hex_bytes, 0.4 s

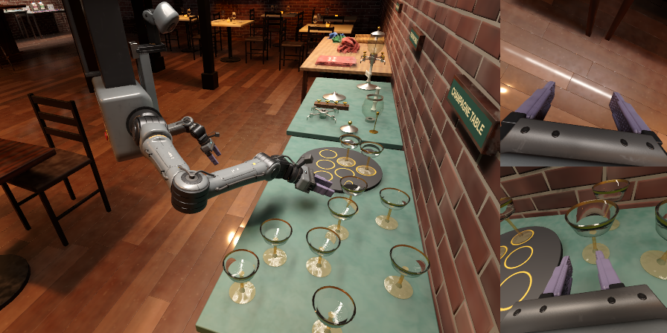R 276 641 873, 91 41 -8, -9 0 -100, 42. L -216 920 1579, 49 87 -1, -7 2 -100, 94. Base. Camera 1450, -1 53 85, 100 1 0

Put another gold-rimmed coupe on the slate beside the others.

80E8FB85579C8068388EA800800800800800800000800800800
